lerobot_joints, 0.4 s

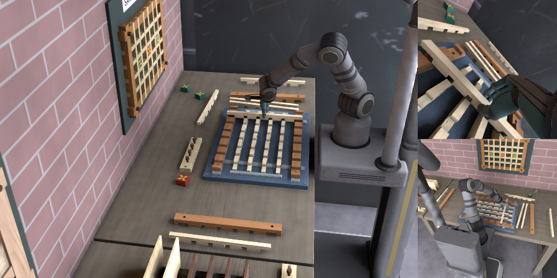R joints -46 25 -57 125 -26 37 103, 398 -141 44, 0 0 -100, 2 -100 0, 9, tips 13 28 104, 18 49 105, 4 49 105. Torso joints 522. Base. Camera 275 1659 1072, 17 -83 -54, -98 -18 -2
{"j1.pos": -45.9, "j2.pos": 25.3, "j3.pos": -56.6, "j4.pos": 125.2, "j5.pos": -26.4, "j6.pos": 37.5, "j7.pos": 102.5, "grip.pos": 11, "thumb_x.pos": 13.2, "thumb_y.pos": 27.9, "thumb_z.pos": 103.7, "index_x.pos": 17.9, "index_y.pos": 49.0, "index_z.pos": 105.0, "middle_x.pos": 4.1, "middle_y.pos": 49.3, "middle_z.pos": 104.6, "t1.pos": 521.5, "forward.pos": 0.0, "left.pos": 0.0, "turn_left.pos": 0.0}

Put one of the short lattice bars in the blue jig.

{"j1.pos": -44.8, "j2.pos": 27.1, "j3.pos": -55.4, "j4.pos": 125.4, "j5.pos": -25.5, "j6.pos": 35.8, "j7.pos": 102.9, "grip.pos": 0, "thumb_x.pos": 16.8, "thumb_y.pos": 58.5, "thumb_z.pos": 87.9, "index_x.pos": 16.9, "index_y.pos": 28.0, "index_z.pos": 95.0, "middle_x.pos": 4.3, "middle_y.pos": 37.9, "middle_z.pos": 99.0, "t1.pos": 521.5, "forward.pos": 0.0, "left.pos": 0.0, "turn_left.pos": 0.0}
